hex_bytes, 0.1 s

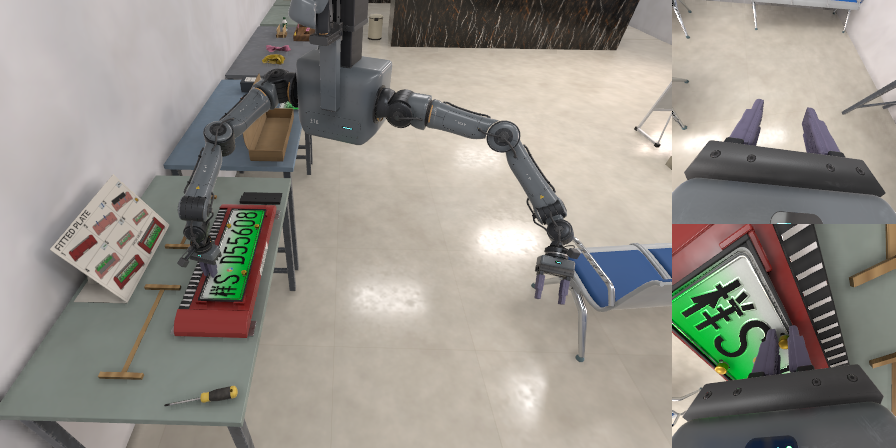R -435 1012 904, 0 100 1, -96 0 29, 17. L 660 922 727, -25 61 -75, -95 0 31, 56. Base. Camera 1100, 1 66 76, 100 -1 0

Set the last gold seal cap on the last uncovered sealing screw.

8008008007F8804800B72800800800800800800681800800800
